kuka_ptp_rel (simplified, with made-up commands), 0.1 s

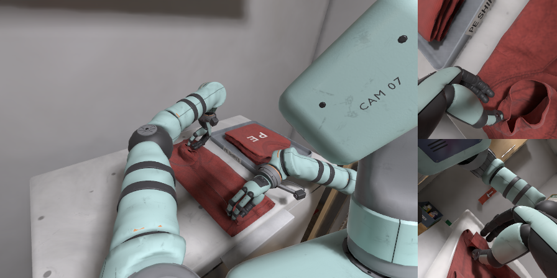R joints 59 48 -42 127 126 -53 -30, 345 27 29, -19 60 -78, -25 74 63, 24, tips 12 21 104, 17 57 105, 3 58 105. L joints 110 25 -68 51 112 -116 17, 658 63 43, -2 69 -73, -41 66 63, 24, tips 13 -21 105, 18 -57 105, 3 -58 105. Torso joints 119. Base. Camera 50 217 447, 81 -29 -51, -31 -95 5

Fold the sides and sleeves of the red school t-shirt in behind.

R: PTP_REL {A1 0.35, A2 0.82, A3 0.35, A4 0.03, A5 1.04, A6 -0.86, A7 0.07}
R: GRIP(23.9)
L: PTP_REL {A1 0.32, A2 -0.97, A3 0.25, A4 -1.44, A5 -0.60, A6 0.63, A7 -0.81}
L: GRIP(24.2)
